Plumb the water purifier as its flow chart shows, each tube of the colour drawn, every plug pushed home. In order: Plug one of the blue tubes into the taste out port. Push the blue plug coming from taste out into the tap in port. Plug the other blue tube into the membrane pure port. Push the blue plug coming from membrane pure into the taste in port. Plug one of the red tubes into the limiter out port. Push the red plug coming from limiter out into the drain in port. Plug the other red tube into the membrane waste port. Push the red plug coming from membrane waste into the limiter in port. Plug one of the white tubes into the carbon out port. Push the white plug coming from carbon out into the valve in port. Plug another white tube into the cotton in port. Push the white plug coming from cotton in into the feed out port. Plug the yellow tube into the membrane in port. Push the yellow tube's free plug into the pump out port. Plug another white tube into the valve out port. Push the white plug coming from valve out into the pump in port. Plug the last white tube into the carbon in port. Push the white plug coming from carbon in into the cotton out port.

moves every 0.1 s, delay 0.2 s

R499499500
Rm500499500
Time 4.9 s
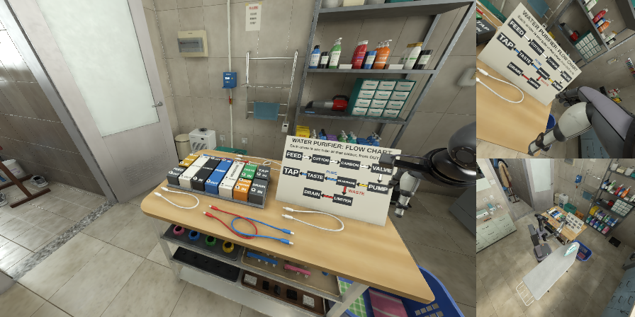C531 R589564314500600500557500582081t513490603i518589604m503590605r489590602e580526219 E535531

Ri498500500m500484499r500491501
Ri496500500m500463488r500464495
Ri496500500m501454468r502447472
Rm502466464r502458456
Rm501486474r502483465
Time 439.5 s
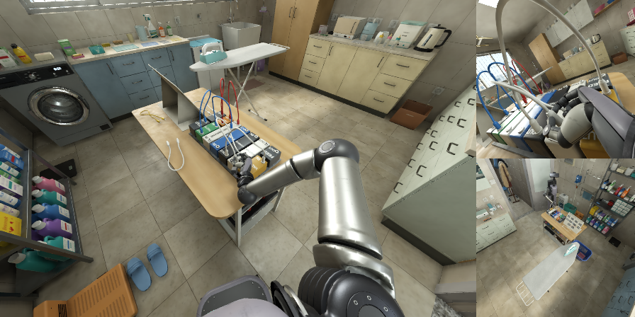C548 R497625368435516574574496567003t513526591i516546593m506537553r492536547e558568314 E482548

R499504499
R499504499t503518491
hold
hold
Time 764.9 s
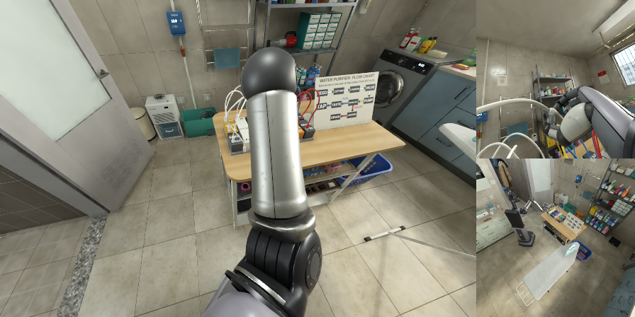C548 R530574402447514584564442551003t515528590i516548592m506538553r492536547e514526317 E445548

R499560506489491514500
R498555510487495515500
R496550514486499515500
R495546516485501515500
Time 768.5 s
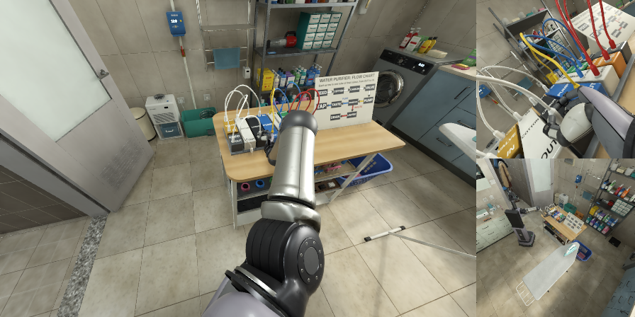C548 R527629414429508570570510570003t515528590i516548592m506538553r492536547e538560332 E445548

hold
hold
R499501499496500496500
R499500499491500491500t502514494i503485490r500500499
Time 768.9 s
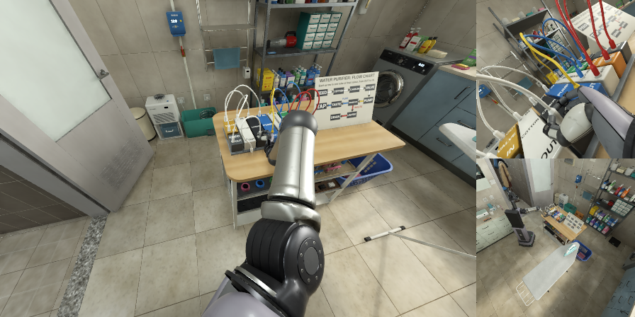C548 R527629414429509570570510570003t515528590i516548592m506538553r492536547e538560332 E445548

R499500498487500486500t501512495i502487491
R500500498485500484500t501510496i502488492
R501500498485500485500i502489493
R502500498486500487500t501509496
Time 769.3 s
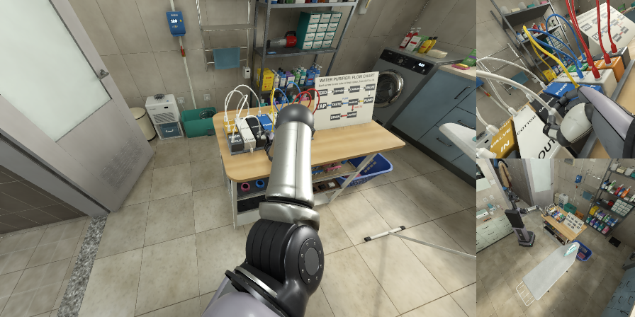C548 R527629413430523568571509570003t515527591i516548592m506538553r492536547e534556332 E445548

R502500498491501491500i501490493
R501501497495501495500t501509496
R501500498t501508497i500491494
hold
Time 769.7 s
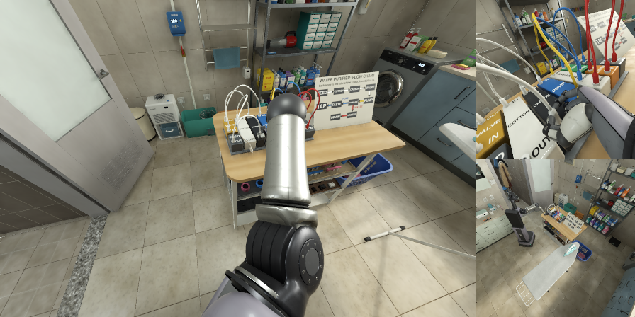C548 R527630413435541564573509568003t515527591i520547591m506538553r492536546e528549331 E445548

Ri496494496
hold
Rt502509496
Rt502510496
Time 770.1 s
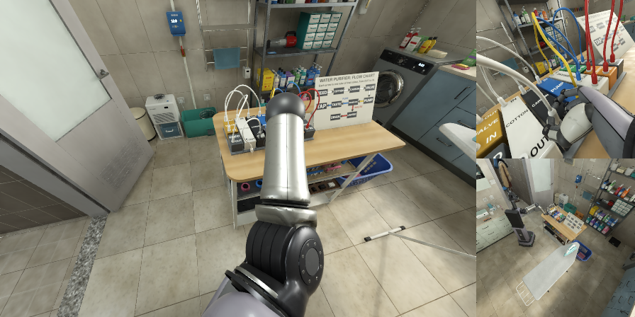C548 R528630413436542564573509568004t514526591i518547591m506538553r492536546e527549331 E445548

R499501499t503513494i500489494r500500501
R498502499501500498500t504521488i502483488m500499501
R498504500503500497500t505527481i504478481
R498506499504499496500t505526482
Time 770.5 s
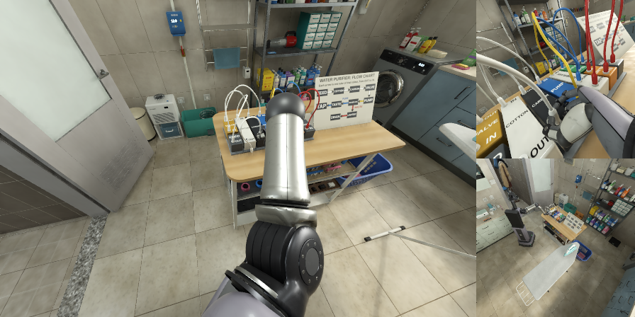C548 R527630413436542564573509568004t514527591i517547591m506538553r492536547e527549331 E445548

R500507498504500496500t505524484m500501499
R501507497503500496500
R501506496503500496500i506477480
R501507496503500496500
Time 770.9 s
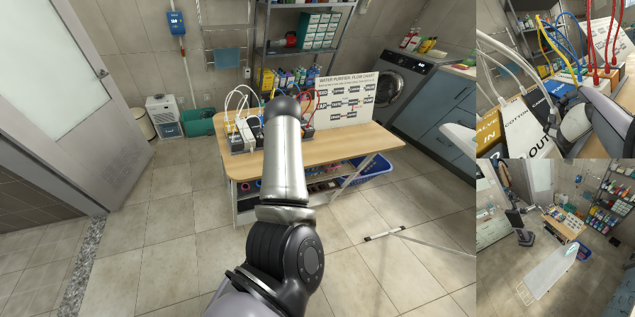C548 R527631414437542566573502568002t515529589i516548591m506538553r492536547e526551332 E445548

R501507497502500496500
R500508498502500497500
R499509498502500497500
R499510498502500497500
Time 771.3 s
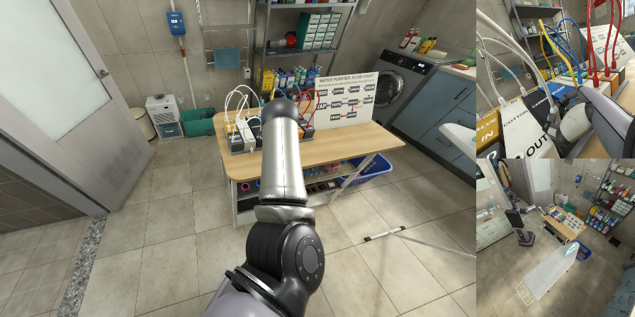C548 R527631414439542567573496568002t517529589i516548591m506538553r492536547e525553333 E445548

R499510498502501497500t501522487r500500499
R500510498501501497500e496510503
R500510497501500497500
R501510497t501523485i506477481
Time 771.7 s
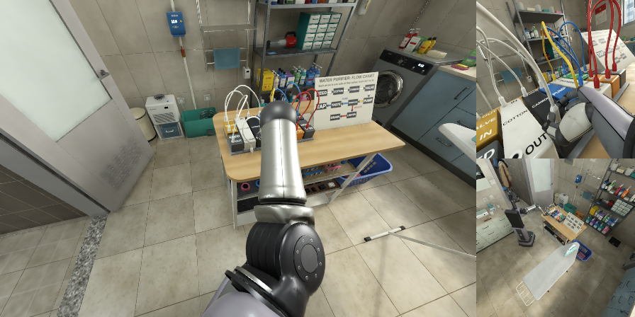C548 R527632414440541569573491568001t518530588i515548591m506538553r492536547e524555334 E445548

R501510497500500499500
R502510497
R501510498500501499500
R501510497500501498500
